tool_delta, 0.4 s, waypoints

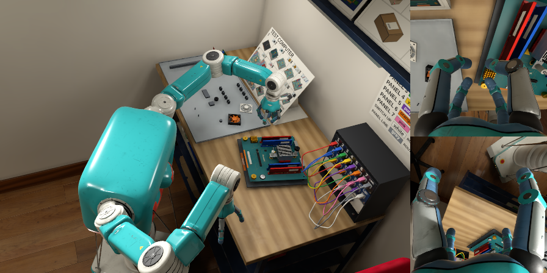R 103 1084 642, 0 100 0, -5 0 100, 126, tips 0 -73 123, 72 0 123, 0 72 123, -72 0 123. L 341 1201 1226, 1 100 0, 90 -1 -44, 33, tips 0 23 123, 23 0 123, 0 -24 123, -23 0 123. Base. Camera 1326, 4 73 68, 100 -5 0

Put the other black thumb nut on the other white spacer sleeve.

R500500500500500500500r500500500 L560355531501501477499t500500499i500500500m500500500r500500500 B500500500
